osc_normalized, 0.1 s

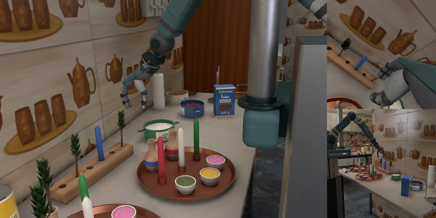R 193 575 238, 0 -1 -100, 25 97 -1, 46, tips 15 16 124, 24 77 125, 7 77 126. Base. Camera -639 168 529, 89 33 -32, 33 -94 -5

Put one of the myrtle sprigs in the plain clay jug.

[0.095, 0.123, 0.003, -0.004, -0.013, -0.023, 0.04, 0.000, 0.000, 0.000, 0.000, 0.000, 0.000, 0.000, 0.000, 0.000, 0.000, 0.000, 0.000]
